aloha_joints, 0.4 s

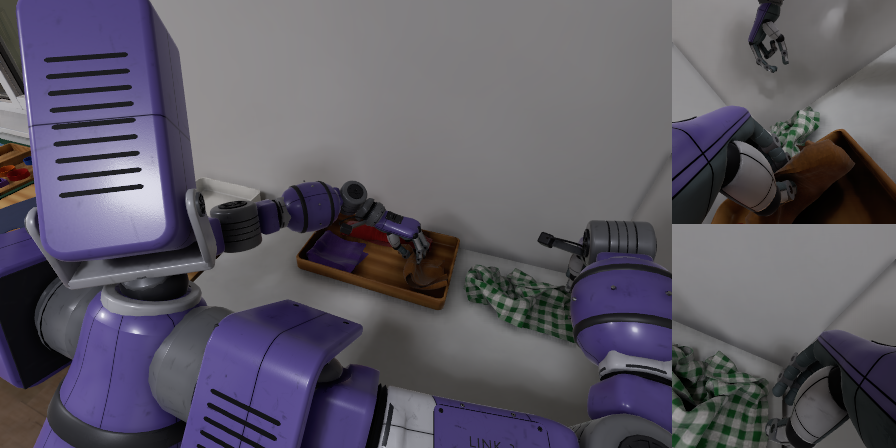R joints 82 80 -37 87 69 -63 20, 554 -527 953, 9 -3 -100, 96 -25 9, 23, tips 15 28 124, 24 66 125, 6 65 125, -10 40 66. L joints 106 -8 -78 30 128 -51 -74, 609 -212 850, 2 -41 -91, -4 91 -41, 0, tips 16 -42 122, 23 -56 124, 6 -55 124, -10 -43 56. Torso joints 342. Base. Camera -55 -314 1468, 71 34 -61, 41 -91 -3
[1.859, -0.147, -1.363, 0.529, 2.233, -0.896, -1.297, 0.00, 0.016, -0.042, 0.122, 0.023, -0.056, 0.124, 0.006, -0.055, 0.124, -0.010, -0.043, 0.056, 1.426, 1.398, -0.638, 1.521, 1.207, -1.093, 0.345, 0.24, 0.015, 0.028, 0.124, 0.024, 0.066, 0.125, 0.006, 0.065, 0.125, -0.010, 0.040, 0.066, 0.342, 0.000, 0.000, 0.000]

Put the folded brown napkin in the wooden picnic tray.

[1.841, -0.081, -1.362, 0.593, 2.216, -0.922, -1.296, 0.00, 0.016, -0.053, 0.118, 0.022, -0.050, 0.122, 0.006, -0.050, 0.122, -0.010, -0.043, 0.057, 1.426, 1.398, -0.638, 1.522, 1.207, -1.094, 0.345, 0.24, 0.015, 0.028, 0.124, 0.024, 0.066, 0.125, 0.005, 0.065, 0.126, -0.010, 0.040, 0.066, 0.342, 0.000, 0.000, 0.000]
